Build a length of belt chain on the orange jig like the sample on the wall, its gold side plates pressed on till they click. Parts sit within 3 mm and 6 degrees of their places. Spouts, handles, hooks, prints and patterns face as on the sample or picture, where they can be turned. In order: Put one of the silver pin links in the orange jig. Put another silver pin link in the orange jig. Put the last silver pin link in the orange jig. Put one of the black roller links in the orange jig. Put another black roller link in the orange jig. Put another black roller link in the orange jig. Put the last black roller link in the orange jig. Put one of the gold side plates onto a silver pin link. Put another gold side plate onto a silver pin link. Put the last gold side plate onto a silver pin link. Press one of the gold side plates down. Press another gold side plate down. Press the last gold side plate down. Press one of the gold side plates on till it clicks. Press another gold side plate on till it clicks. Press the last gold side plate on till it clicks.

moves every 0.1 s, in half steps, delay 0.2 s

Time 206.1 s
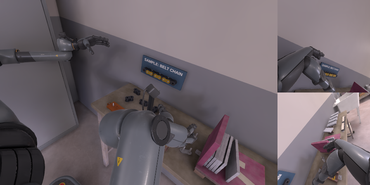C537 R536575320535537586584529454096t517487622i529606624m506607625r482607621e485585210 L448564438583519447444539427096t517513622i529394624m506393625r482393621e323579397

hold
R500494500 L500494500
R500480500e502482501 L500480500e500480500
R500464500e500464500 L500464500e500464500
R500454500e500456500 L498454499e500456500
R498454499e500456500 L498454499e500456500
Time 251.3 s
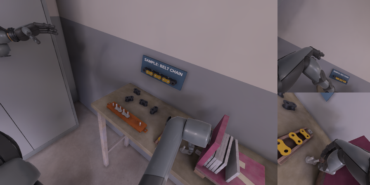C537 R572626328517598489558499582021t517528624i525565624m506566624r487540567e494603249 L384552425596519479472539412096t517513622i529394623m506393625r482393621e280566343

R500534503
R500534500
R500528500t500502500i500499500m500499500
R500518500t500506500i500496500m500495500
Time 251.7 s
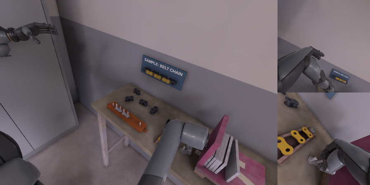C537 R573632329517598489557499582021t517528624i525565624m506566624r487540567e494604249 L384552425596519479472539412096t517513622i529394623m506393625r482393621e280566343

R500508500i500496500
Rt500505500i500495500m500495500
Rt500505500i500495500m500495500
Rt500505500i500495500m500495500
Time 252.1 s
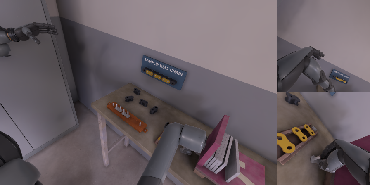C537 R573635329517598489557499582012t517533624i525562625m506561624r487540567e493606250 L384552425596519479472539412096t517513622i529394623m506393625r482393621e280566343

Rt500505500i500495500m500495500
Rt500505500i500495500m500495500
Rt500500499i499495500m500499500
Rt500505498i500498499m500498499
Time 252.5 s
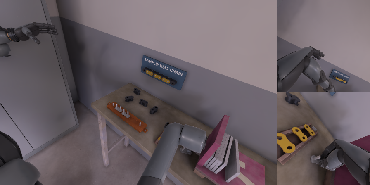C537 R573635329517598489557499582002t517538624i524556625m506556625r487540567e493606250 L384552425596519479472539412096t517513622i529394623m506393625r482393621e280566343

Rt501510496i500497498m500496497r500500497
Rt501511497
R498490501r500500497
R497476500i500496498r500500497
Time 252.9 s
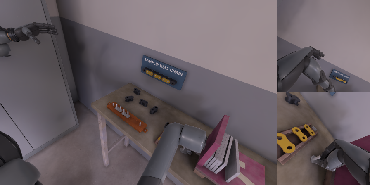C537 R573635329517598489557499582000t517539623i524555625m506555624r487540565e493606250 L384552425596519479472539412096t517513622i529394623m506393625r482393621e280566343

R482462509506502498500r500500497
R460454521513506495500r500500497
R441454531521508491500t501509497m500495498r500500497
R428454538527508489500t501511496i500495499
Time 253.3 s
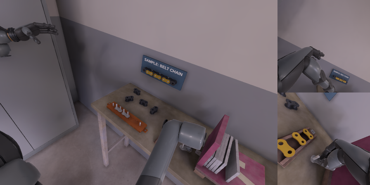C537 R570629331518598492558496582000t517540623i524555624m506555624r487540561e492605249 L384552425596519478472539412096t517513622i529394623m506393625r482393621e280566343

R421458542530510489500r500501497
R418462544530510489500
R418470544530510489500
R418476544530510489500r500501499
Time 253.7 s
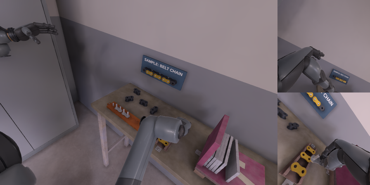C537 R554620340526596511562475574000t517540623i524555625m506556624r487541558e483613247 L384552425596519478472539412096t517513622i529394623m506393625r482393621e280566343

R424484546513512497500
R430492547489514509500
R433498547477514516500
R434504546472514517500
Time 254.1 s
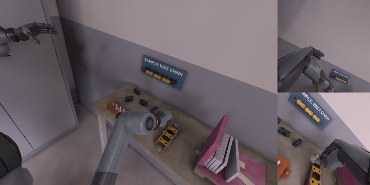C537 R537615350532592521567462564000t517540623i524555625m506556624r487542557e470622251 L384551424596519478472539412096t517513622i529394623m506393625r482393621e280566343

R433508545472514517500
R433512545474514518500e515492585
R436518542474514518500e508490585
R444522539472514517500
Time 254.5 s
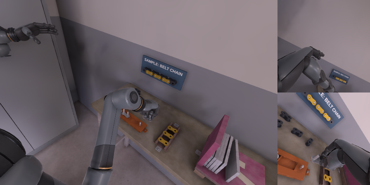C537 R522617359521598499578484561000t517540623i524555625m506556624r486542556e474622269 L384552425596519479472539412096t517513622i529394623m506393625r482393621e280566343

R455532530480510513500
R468542520491506507500
R482542509497502502500
R492536503
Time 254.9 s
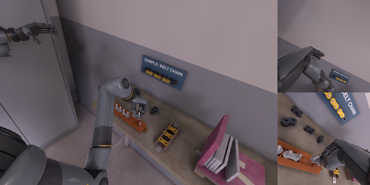C537 R510624367509598481584503554000t517540623i524555625m506556624r486542556e473621285 L384552425596519479473539412096t517513622i529394623m506393625r482393621e280566343

R498524501
hold
hold
hold
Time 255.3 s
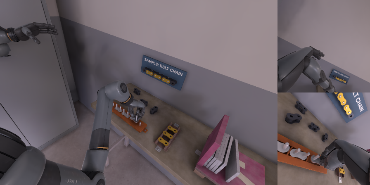C537 R508630367509598480584503554000t517540623i524555625m506556624r486542556e472622284 L384552425596519479472539412096t517513622i529394623m506393625r482393621e280566343

hold
hold
R499504496507496505500
R499508493513492510500
R499508496511494507500
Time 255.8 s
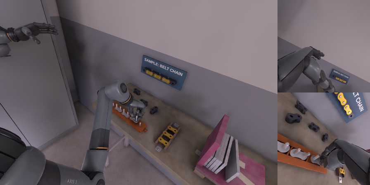C537 R508630367509598481584503555000t517540623i524555625m506556624r486542556e472622284 L384552425596519479472539412096t517513622i529394623m506393625r482393621e280566343

R499508498
R500506500
R501506502
R501504504502500499500
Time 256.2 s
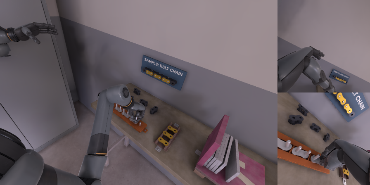C537 R508632366505599487582503558000t517540623i524555625m506556624r486542556e470624280 L384552425596519478472539412096t517513622i529394623m506393625r482393621e280566343

R499502506504500499500
R498504501509500498500
R499504496515500496500
R498502494515500496500
